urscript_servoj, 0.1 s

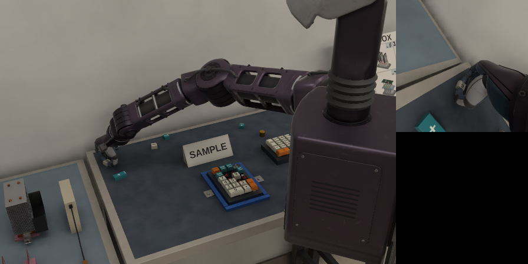R joints 83 26 -122 47 68 -36 68, 689 -254 -1, 4 -1 -100, 93 -36 4, 6, tips 15 25 91, 15 52 92, 5 37 62, -8 34 56, -18 33 50. Torso joints 649. Base. Camera 0 634 758, 36 -78 -52, -92 -39 -4
servoj([1.4540, 0.4463, -2.1210, 0.8210, 1.1894, -0.6329, 1.1931])
rq_move(235)
set_thumb([0.015, 0.025, 0.091])
set_index([0.015, 0.052, 0.092])
set_middle([0.005, 0.037, 0.062])
set_ring([-0.008, 0.034, 0.056])
set_little([-0.018, 0.033, 0.050])
set_torso([0.649])
set_base([0.000, 0.000, 0.0000])

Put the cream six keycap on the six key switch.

servoj([1.4538, 0.4460, -2.1208, 0.8205, 1.1902, -0.6329, 1.1923])
rq_move(239)
set_thumb([0.015, 0.025, 0.090])
set_index([0.015, 0.051, 0.091])
set_middle([0.005, 0.037, 0.061])
set_ring([-0.008, 0.034, 0.055])
set_little([-0.018, 0.033, 0.049])
set_base([0.000, 0.000, 0.0003])
